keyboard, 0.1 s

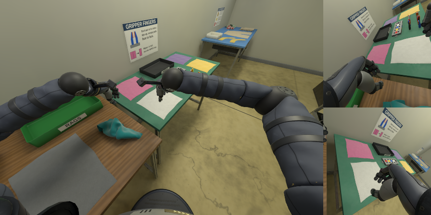R -11 367 433, -10 99 12, -12 -13 98, 26, tips 15 26 125, 21 68 126, 4 67 126, -13 68 122, -27 70 109. L -235 367 412, 9 99 13, 0 13 -99, 26, tips 15 -26 124, 21 -67 125, 4 -67 125, -12 -68 122, -28 -70 109. Base. Head 3 46. Camera 1369, 0 72 69, 100 0 0

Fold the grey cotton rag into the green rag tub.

R> x1 B 3 0 3.7
